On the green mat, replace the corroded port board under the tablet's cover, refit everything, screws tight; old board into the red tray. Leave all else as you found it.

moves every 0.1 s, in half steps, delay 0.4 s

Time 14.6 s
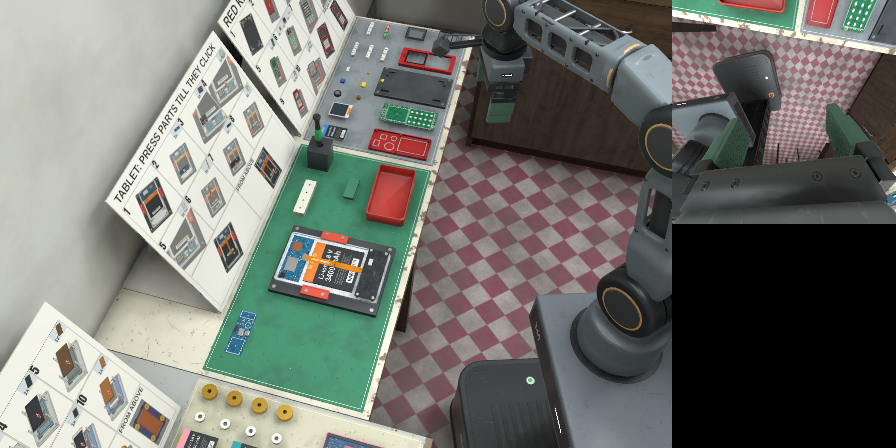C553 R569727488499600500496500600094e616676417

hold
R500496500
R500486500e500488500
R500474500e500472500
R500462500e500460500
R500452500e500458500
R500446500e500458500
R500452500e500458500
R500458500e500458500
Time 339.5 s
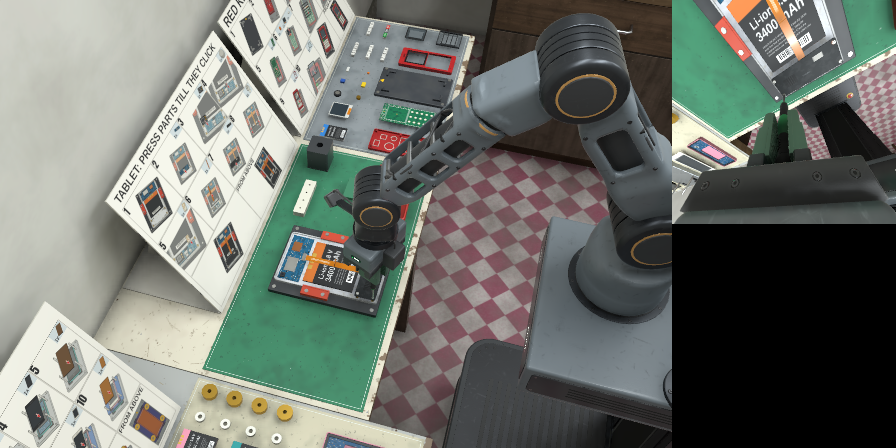C553 R516760419500600500579500562013e572647415

R500504500500620500500
R500504500500620500500
R500504500500616502500
R500504500500588500500
R500504500500558500500
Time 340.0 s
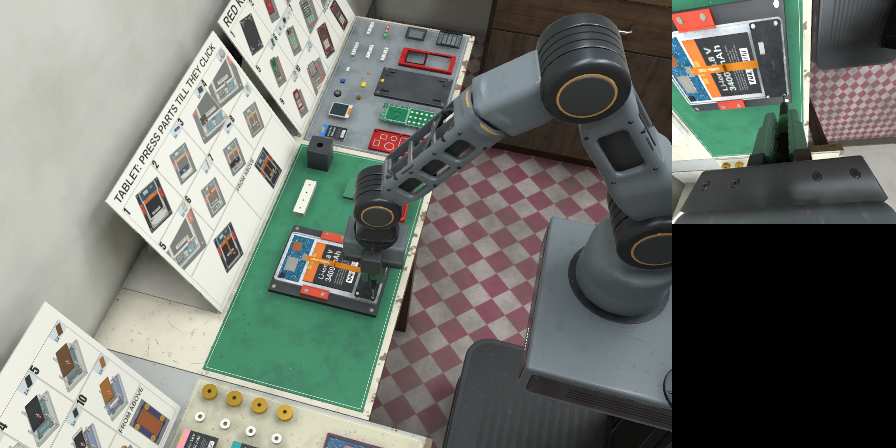C553 R516760419500600500591500458013e573647415

R500504500500544502500
R500504498500542502500
R500504498500540500500
R500504500500536500500
R500498500500524500500
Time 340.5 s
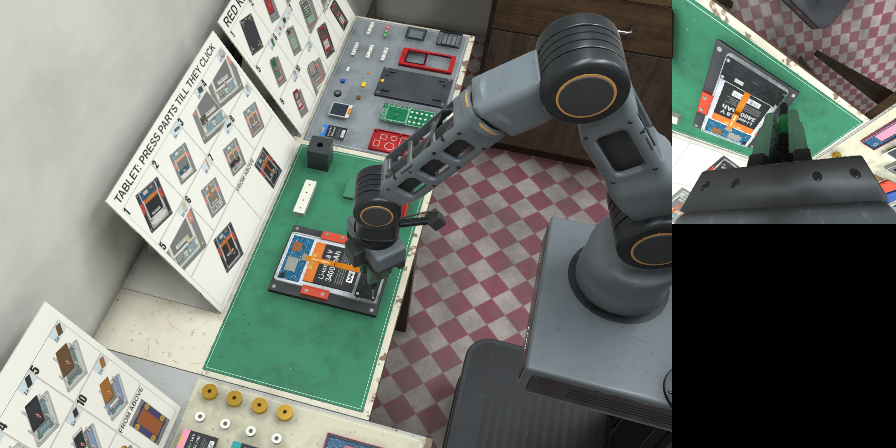C553 R517760419500600500540500408013e573646415

R500492500500502500500
R500490500500454500500
R500494500500408500500
R498498500500386500500
R498500500500382500500
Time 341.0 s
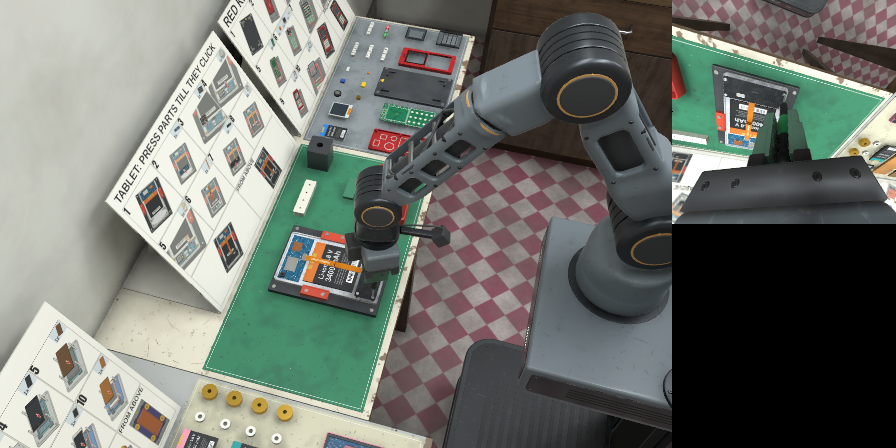C553 R517759419500600500518500402013e573646415

R500500500500382500500
R500502502500382500500
R498500500500382500500
R498500500500382498500
R500500500500382498500
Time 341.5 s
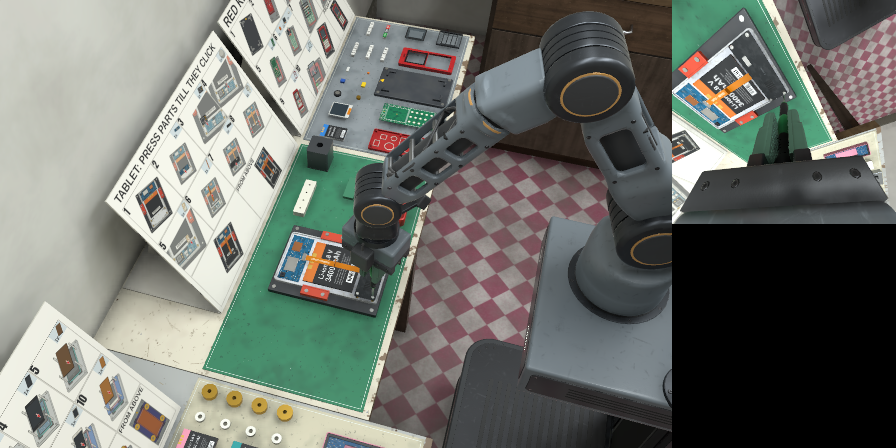C553 R516759419500600500591500459013e574646415

R500502500500382500500
R498500500500382500500
R498500499500380500500
R500500498500380500500
R500500498500382500500
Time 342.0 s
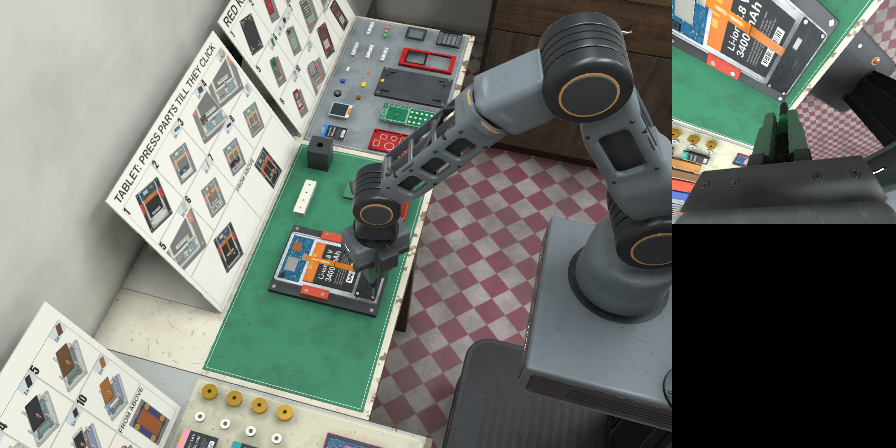C553 R516759419500600500579500561013e573646415

R500500500500382500500
R500500500500382500500
R502500500500382500500
R502500500500380500500
R502502500500380500500
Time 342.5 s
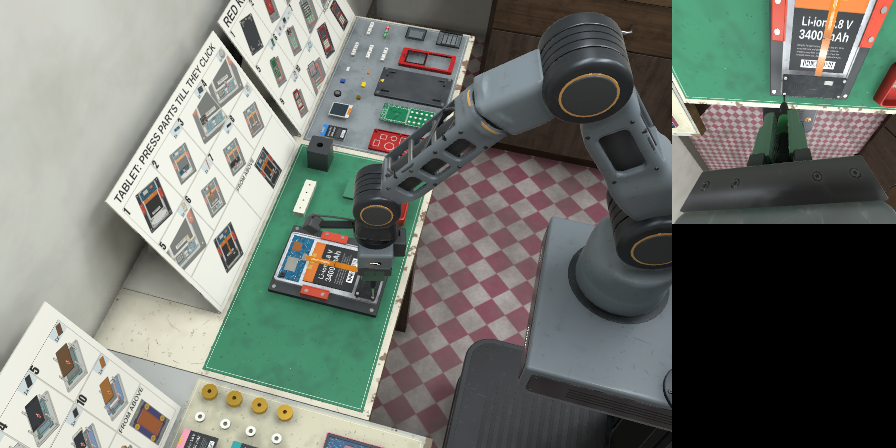C553 R516759419500600500482500598013e573646415

R500502500500382500500
R500500500500382500500
R500500500500388500500
R502500500500430500500
R500500500500474500500
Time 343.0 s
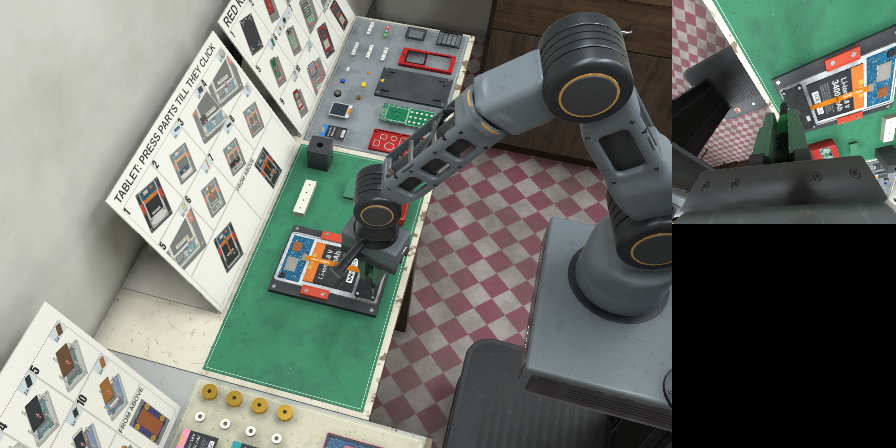C553 R516759419500600499405500530013e573646415

hold
hold
R502504500
R502510500500508500500
R500508500500548500500
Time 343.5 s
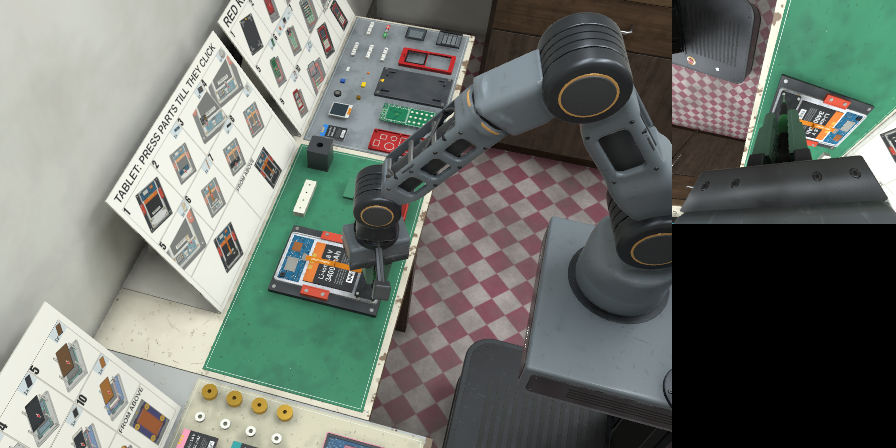C553 R516759419500600499403500477013e573646415

R500504500500592500500
R498504500500614500500
R498504500500618500500
R498504500500620500500
R500504500500620500500
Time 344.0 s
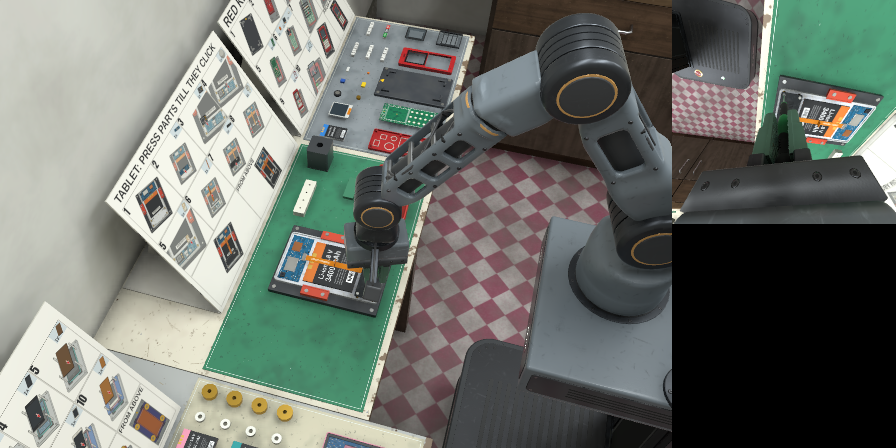C553 R516760419500600500401500511013e573646415

R500504502500620500500
R500504502500620500500
R500504502500620500500
R500504502500620500500
R500504502500620500500
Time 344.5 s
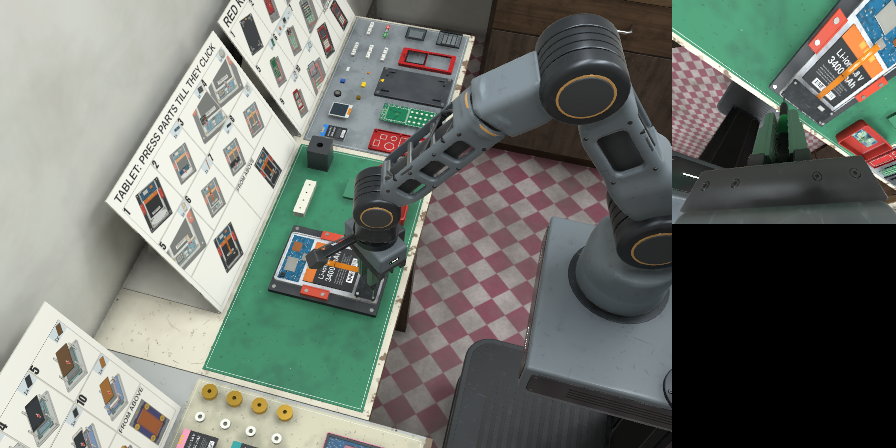C553 R516760419500600500463500593013e572647415

R500504502500620500500
R500504502500620500500
R502504501500620500500
R502504501500622500500
R502504501500622500500
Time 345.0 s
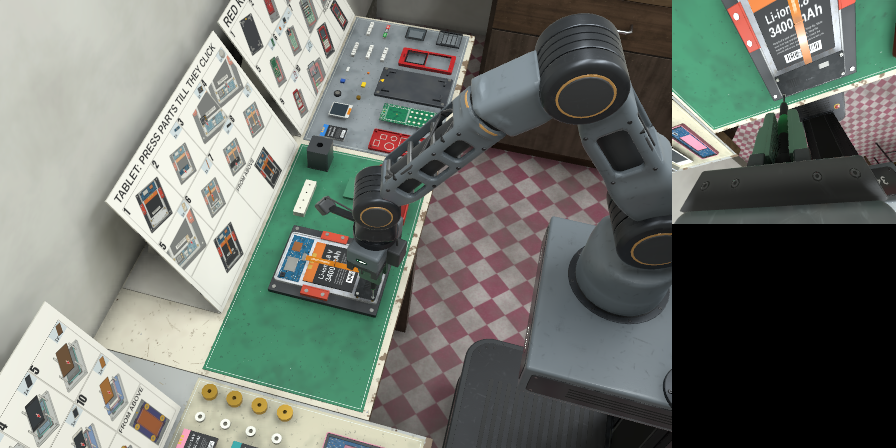C553 R516760419500600500565500576013e572647415

R502504500500620500500
R502504500500620500500
R502504500500620500500
R502504500500620500500
R502504500500620500500
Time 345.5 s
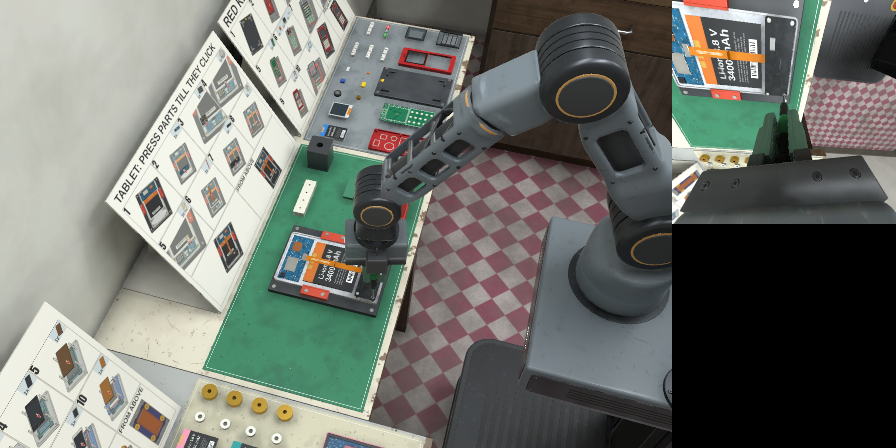C553 R516760419500600500598500478013e573647415

R500504500500612500500
R500498500500572500500
R500492500500520500500
R500490500500458500500
R500494500500408500500
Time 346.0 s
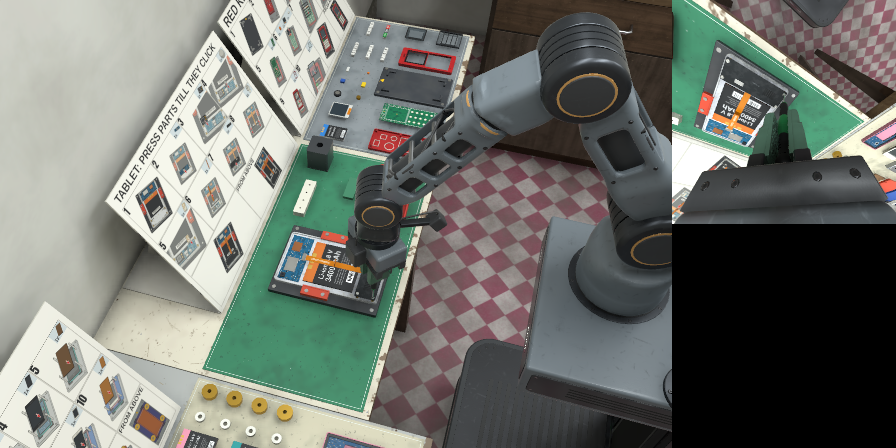C553 R517760419500600499528499404013e573646415

R498500500500386500500
R498500500500382500500
R500500502500382500500
R500500502500388500500
R498500500500414500500
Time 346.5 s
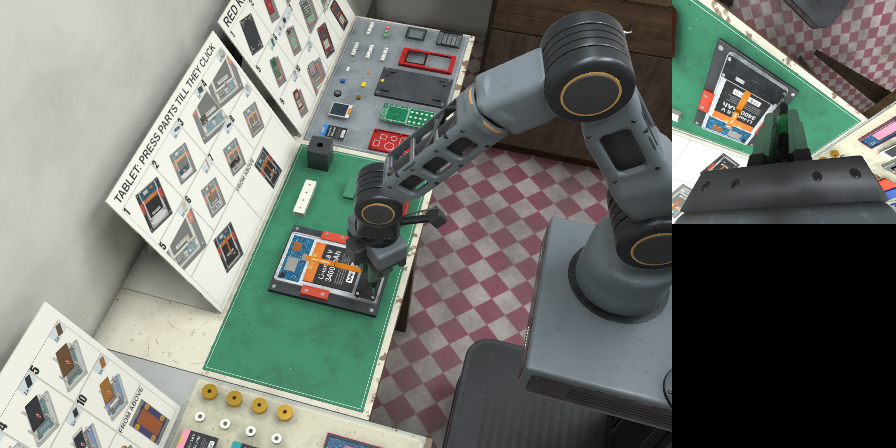C553 R517759419500600499565500424013e574646415

R498500500500442500500
R500500500500458500500
R500500500500462500500
R500500500500460500500
R500500500500454500500
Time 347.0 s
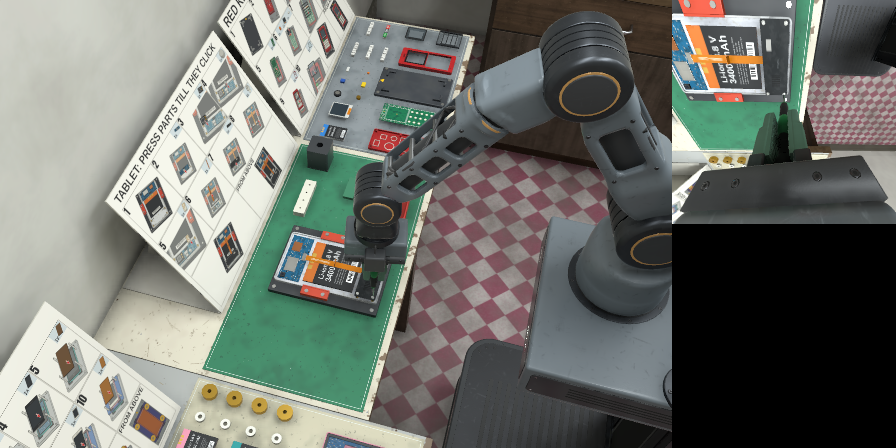C553 R516759419500600500600500501013e573646415

R500500500500430500500
R498500499500402500500
R498500499500384500500
R500502498500382500500
R500500500500382500500
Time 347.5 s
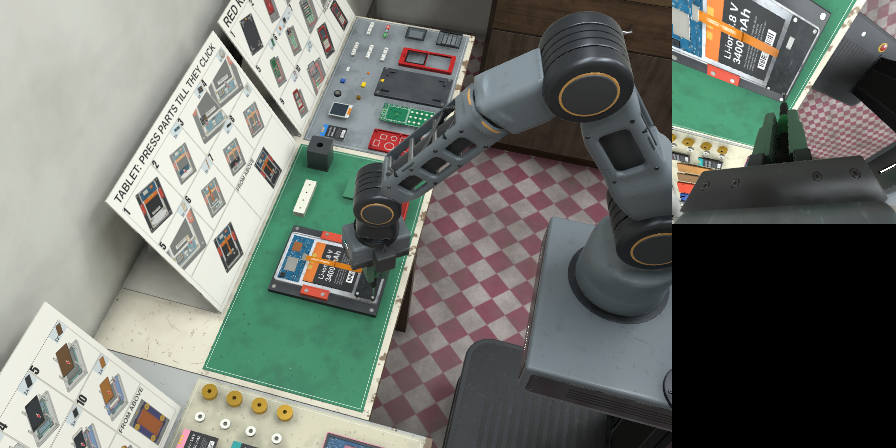C553 R516759419500600500590500544013e573646415

R500500500500382500500
R500500498500382500500
R500500498500382500500
R500500498500380500500
R502500500500380500500
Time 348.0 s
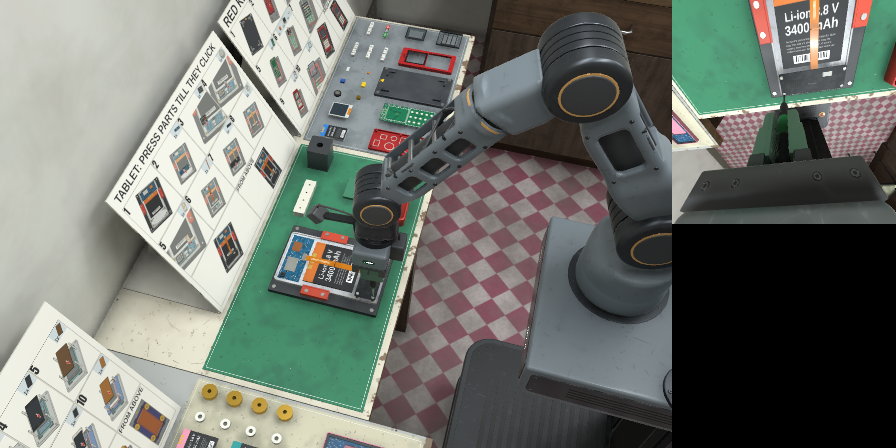C553 R516759419500600500504500600013e573646415

R502500500500382500500
R502500500500382500500
R502500500500382500500
R502502500500390500500
R500500500500430500500
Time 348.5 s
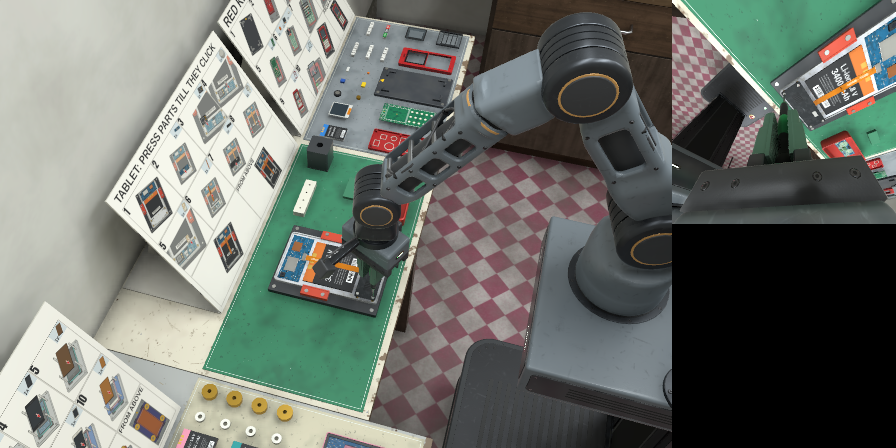C553 R516759419500600499413500550013e573646415

R500500502500474500500
hold
hold
R500506500500500500500
R500510498500506500500
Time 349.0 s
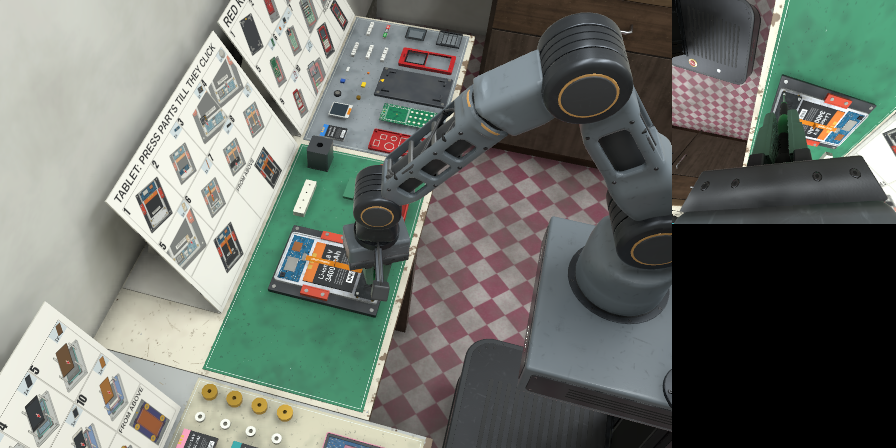C553 R516759419500600500402500478013e573646415

R500508498500548500500
R500504500500592500500
R498504500500614500500
R498504500500620500500
R498504500500620500500
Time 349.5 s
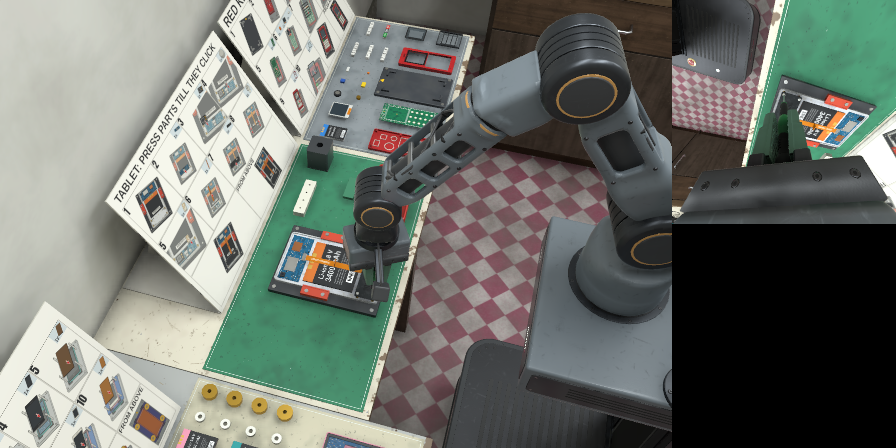C553 R516760419500600500400500491013e572646415

R500504502500620500500
R500504502500620500500
R500504502500620500500
R500504502500620500500
R500504502500622500500
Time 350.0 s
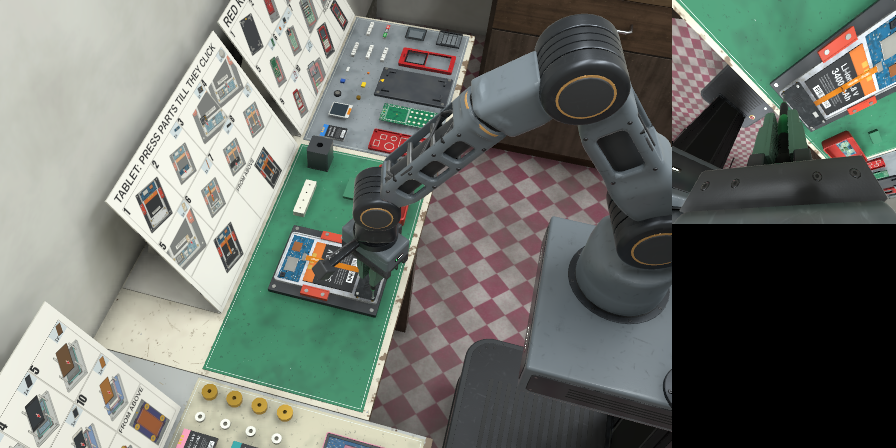C553 R516760419500600500443500583013e572647415

R500504502500620500500
R500504502500620500500
R500504502500620500500
R500504502500620500500
R502504501500620500500
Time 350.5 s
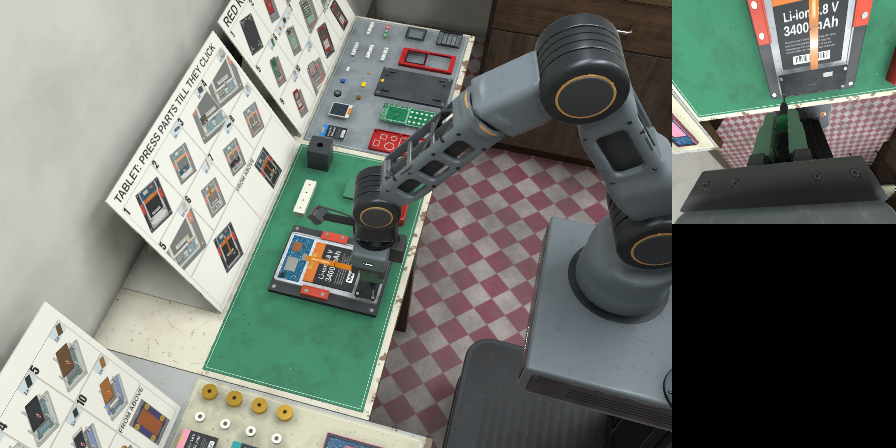C553 R516760419500600500547500588013e572647415

R502504500500620500500
R502504500500622500500
R502504500500620500500
R502504500500620500500
R502504500500620500500
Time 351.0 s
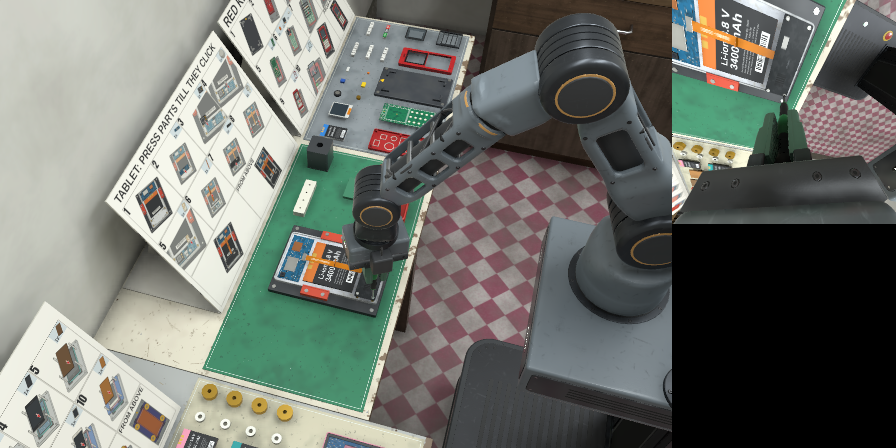C553 R516760419500600500600500500013e572647415

R502504500500620500500
R501504498500612500500
R500498500500572500500
R500492500500520500500
R500490500500458500500
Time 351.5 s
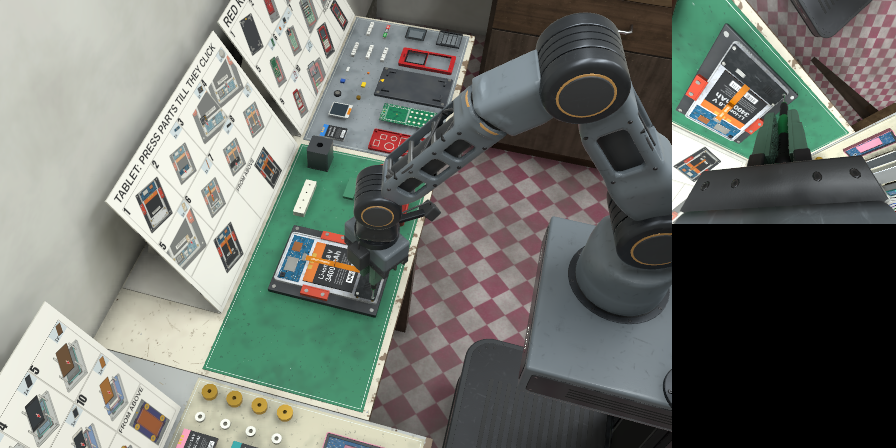C553 R517760419500600499546500411013e573646415

R500494500500410500500
R498498500500386500500
R499500502500382500500
R500502502500382500500
R498502500500382500500
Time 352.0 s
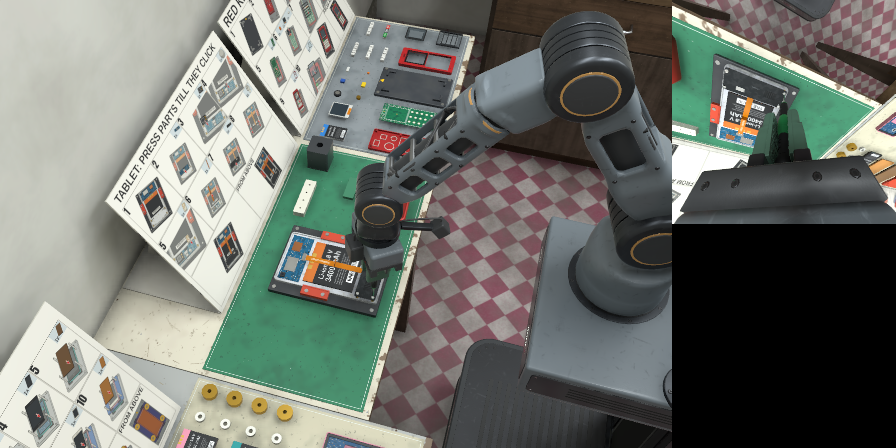C553 R517759419500600500548500412013e574646415

R498500500500382500500
R498500500500382500500
R500500500500382500500
R500500498500382500500
R500500498500382500500
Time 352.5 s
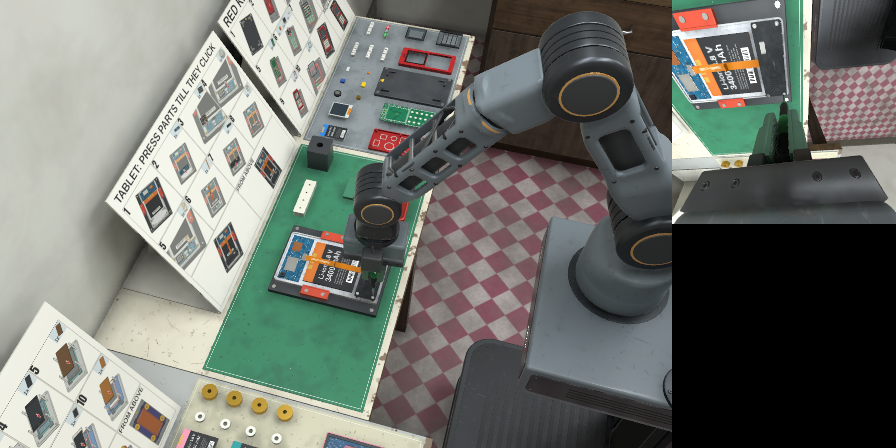C553 R516759419500600500600500501013e573646415

R498500499500382500500
R498500499500382500500
R500500498500382500500
R502500500500382500500
R500500500500380500500
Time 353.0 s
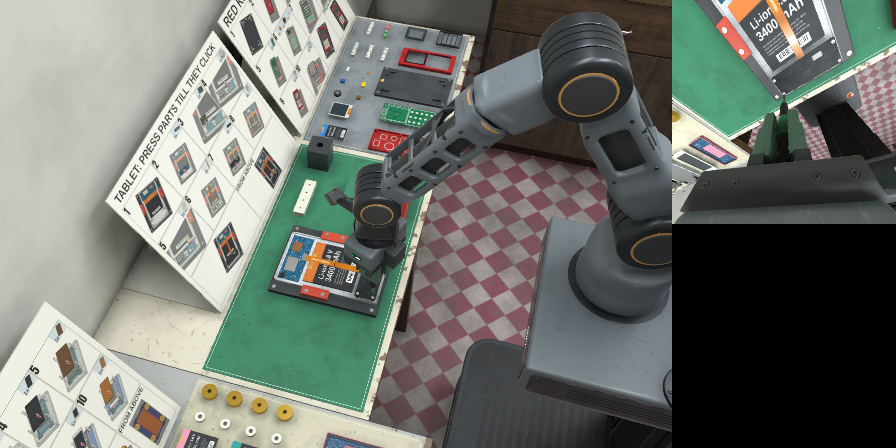C553 R516759419500600500546500589013e573646415

R500500500500380500500
R501502498500382500500
R502502500500382500500
R502500500500382500500
R502500500500382500500
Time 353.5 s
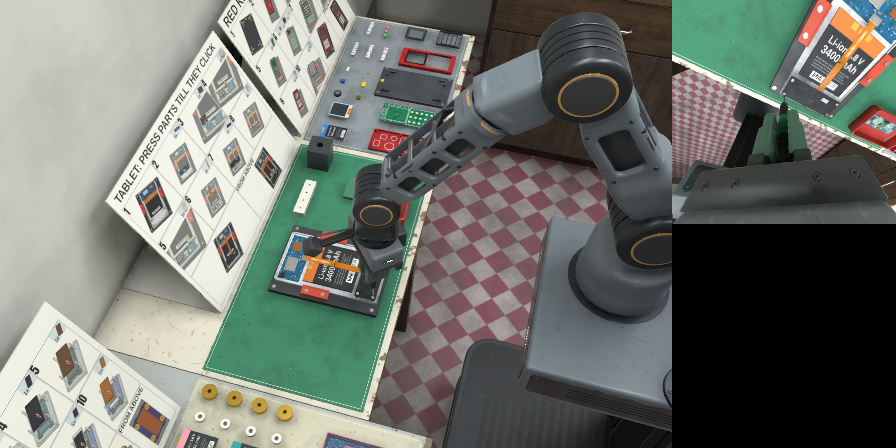C553 R516759419500600499442500582013e573646415

R502500500500388500500
R500500500500430500500
R500500500500474500500
hold
hold
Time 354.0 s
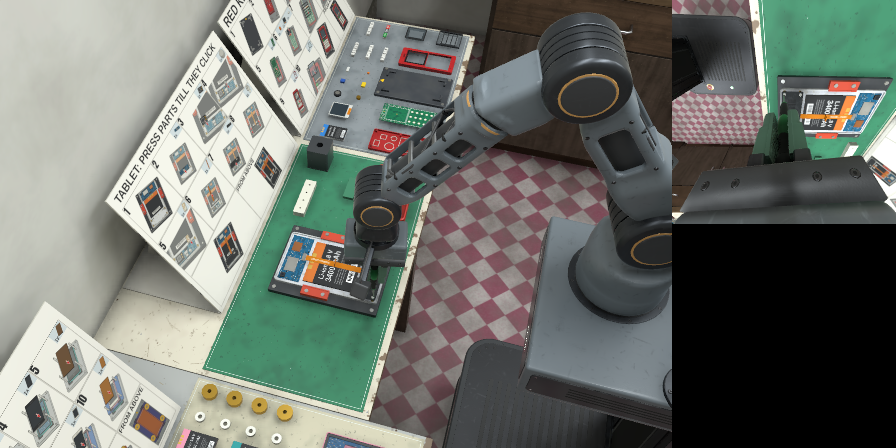C553 R517759419500600500401500489013e573646415

R500504502
R500508502500508500500
R500508500500548500500
R500504500500592500500
R498504500500614500500
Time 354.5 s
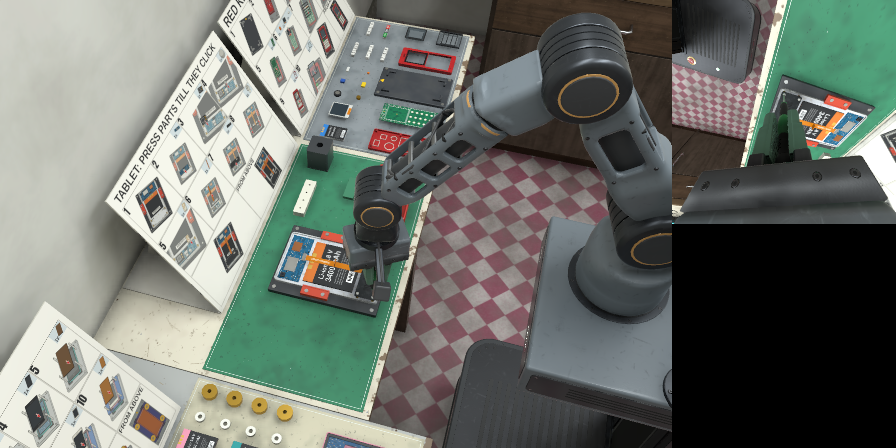C553 R517760419500600500402500478013e573646415

R498504500500618500500
R498504500500620500500
R498504500500620500500
R499504502500620500500
R499504502500620500500
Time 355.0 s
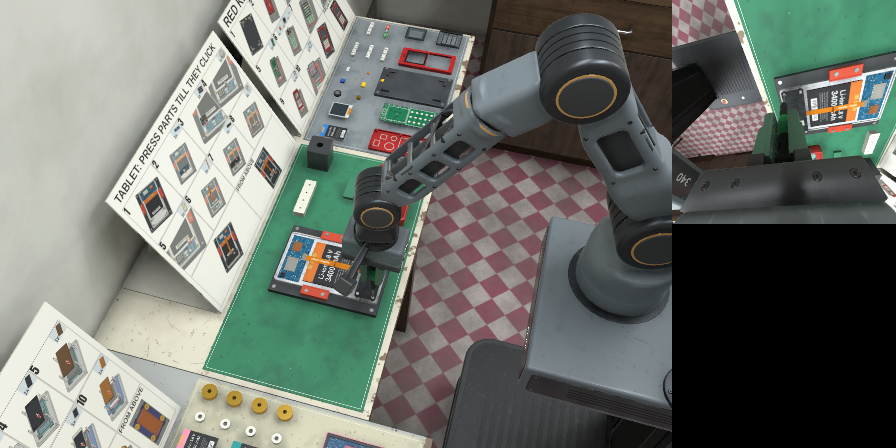C553 R516760419500600500414500551013e572647415

R500504502500620500500
R500504502500620500500
R500504502500618500500
R500504502500620500500
R500504502500620500500
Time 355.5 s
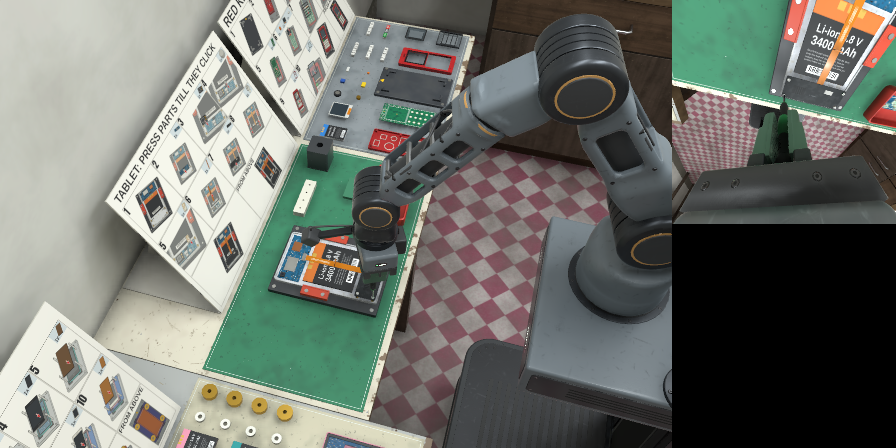C553 R516760419500600500506500600013e572647415

R500504500500614500500
R500504500500588500500
R500504500500560500500
R500504500500544500500
R500504500500540500500
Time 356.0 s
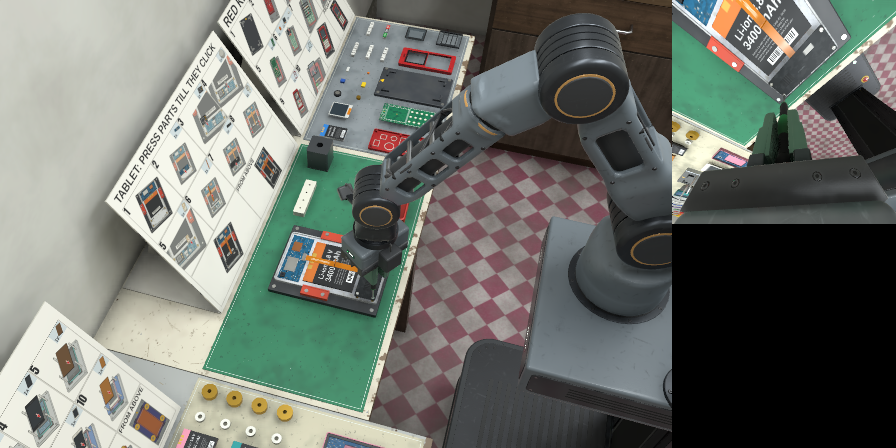C553 R516760419500600499590500543013e572647415

R502504500500540502500
R502504500500546502500
R500504500500572500500
R500504500500600498500
R502504500500616500500
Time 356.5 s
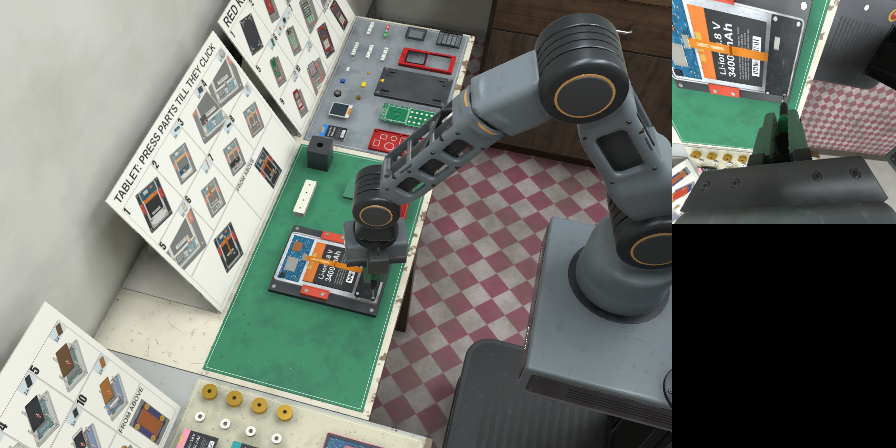C553 R516760419500600499600500500013e572647415

R502504500500620500500
R501504498500620500500
R500504498500612500500
R500498498502570500500
R500492500500520500500
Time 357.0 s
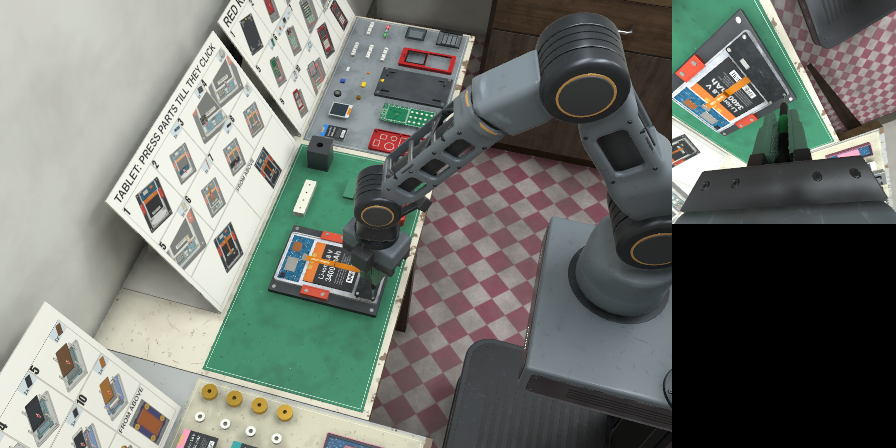C553 R517760419500600499564500423013e573646415

R500490500500458500500
R500494502500410500500
R498498500500386500500
R499500502500382500500
R500500502500382500500
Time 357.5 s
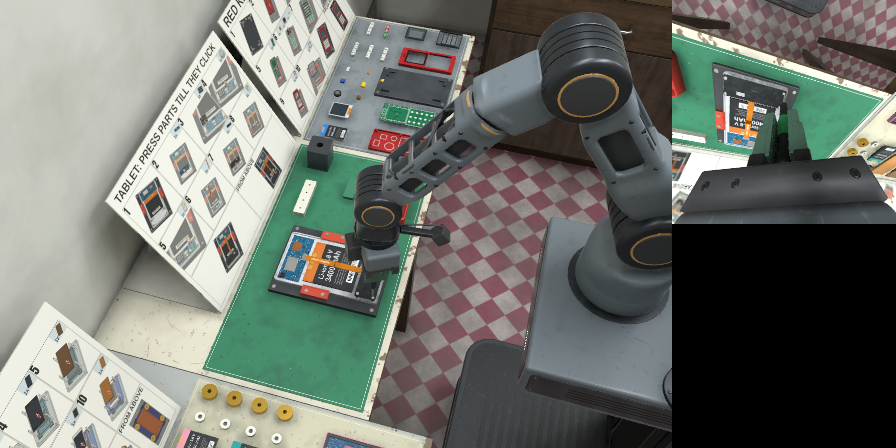C553 R517759419500600500529500404013e574646415

R500502500500382500500
R498502500500382500500
R498500500500380498500
R498500500500380500500
R498500499500382500500
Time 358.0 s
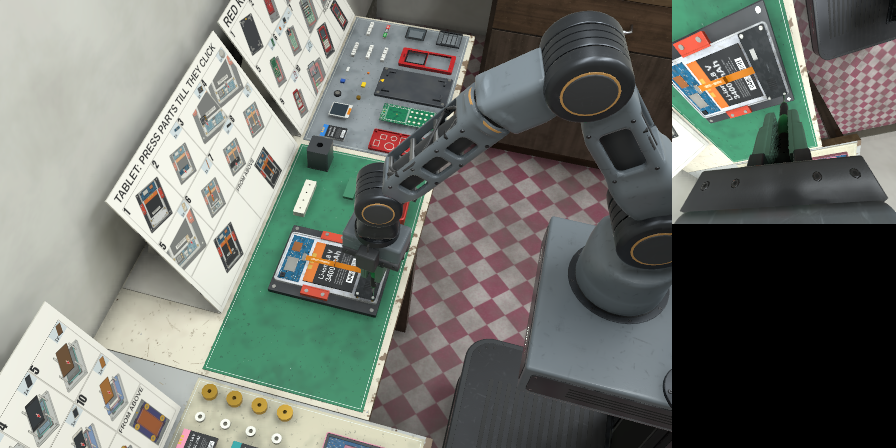C553 R517759419499600500598500479013e574646415

R500500498500382500500
R500500498500382500500
R500500498500382500500
R500500498500382500500
R500500500500380500500
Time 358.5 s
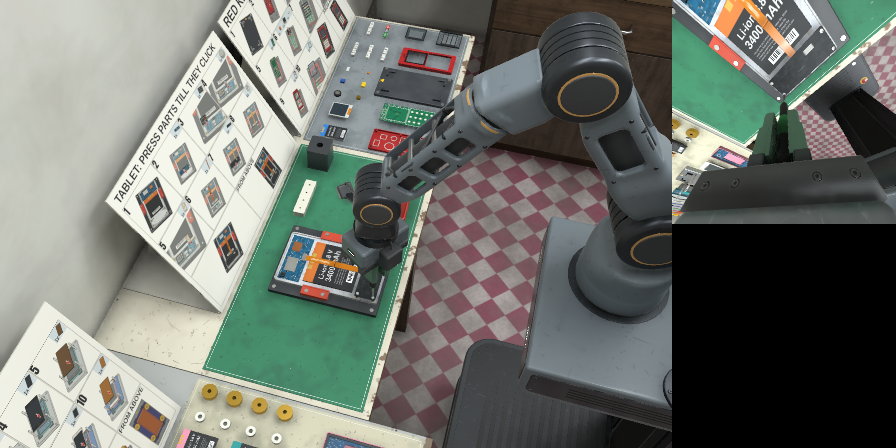C553 R516759419500600499564500577013e573646415

R500500500500380500500
R500500500500382500500
R501502498500382500500
R501502498500382500500
R502500500500382500500
